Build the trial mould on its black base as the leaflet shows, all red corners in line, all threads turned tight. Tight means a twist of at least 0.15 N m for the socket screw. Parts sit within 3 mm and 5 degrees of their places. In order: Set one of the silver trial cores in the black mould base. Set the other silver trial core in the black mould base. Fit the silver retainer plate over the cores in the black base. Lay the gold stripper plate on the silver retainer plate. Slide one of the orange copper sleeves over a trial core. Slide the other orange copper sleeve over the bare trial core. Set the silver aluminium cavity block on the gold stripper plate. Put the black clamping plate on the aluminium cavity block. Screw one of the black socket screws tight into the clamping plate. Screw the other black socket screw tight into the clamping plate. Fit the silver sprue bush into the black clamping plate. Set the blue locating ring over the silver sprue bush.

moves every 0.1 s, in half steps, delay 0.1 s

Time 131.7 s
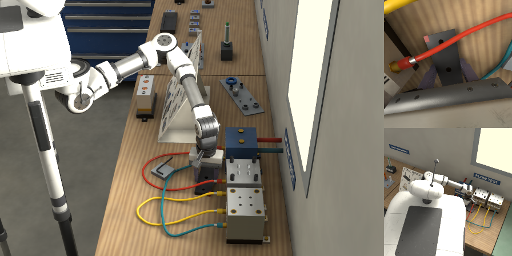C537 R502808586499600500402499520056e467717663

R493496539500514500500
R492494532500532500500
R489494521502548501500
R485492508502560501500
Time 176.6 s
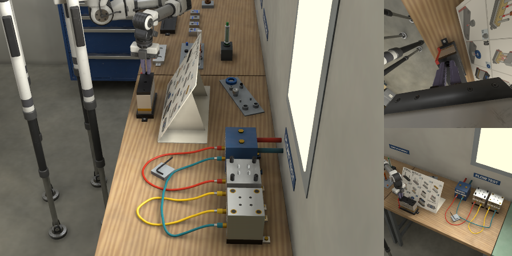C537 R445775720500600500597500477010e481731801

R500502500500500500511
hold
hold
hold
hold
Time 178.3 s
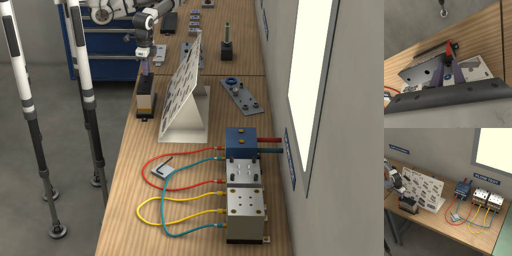C537 R445776720499600500514500599021e480720803

R500500500500386500500
R500500500500386500500e493472501
R500500500500386500500
R502500501500386500500
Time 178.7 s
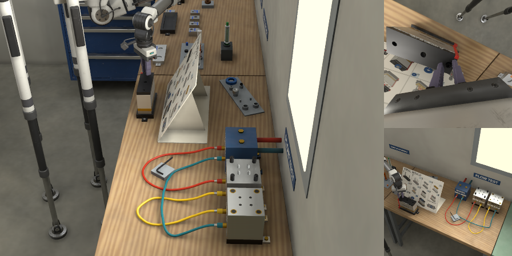C537 R445776720500600500437500577021e478713803

R500500500500388500500
R500500500500388500500e491474500
R500500500500386500500e500500500
R500500500500386500500
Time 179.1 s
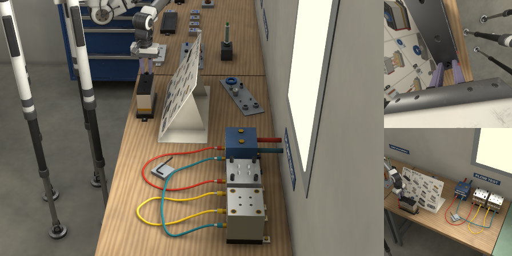C537 R445776720500600501400500506021e476706804

R498500499500386500500e504510497
R498500499500386500500e502506501
R500500500500386500500e499498502
R502500501500386500500e500502500
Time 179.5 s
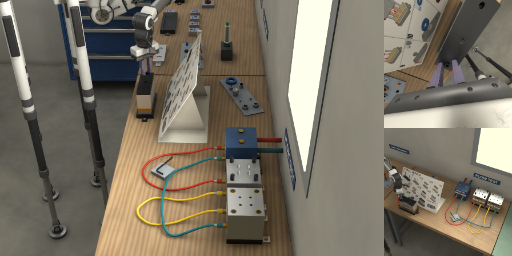C537 R445776720499600500428500430021e476707803

R500500500500388500500
R500500500500388500500e500500500
R500500500500386500500e502506501
R498500499500386500500
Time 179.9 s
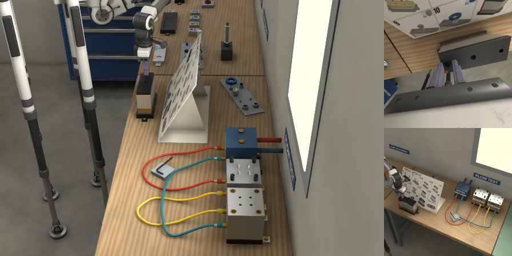C537 R445776720499600500502500400021e476706804

R500500500500386500500e488468501
R500500500500394500500
R500500500500432500500
R500500500502474501500
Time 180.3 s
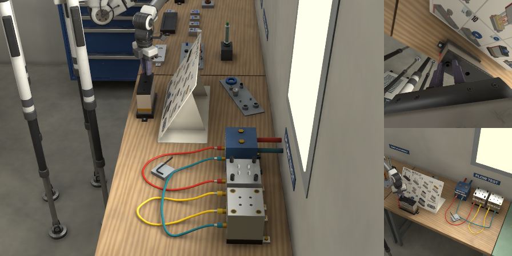C537 R445776720499600500572500430021e474702804

hold
R500500500
R500500500500500500479
hold
hold
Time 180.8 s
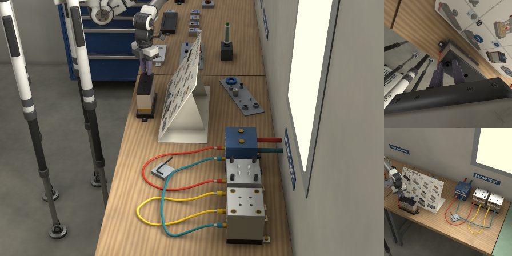C537 R445776720499600501575501434021e474700803

hold
hold
hold
R500500500498508499500
R500500500498546499500
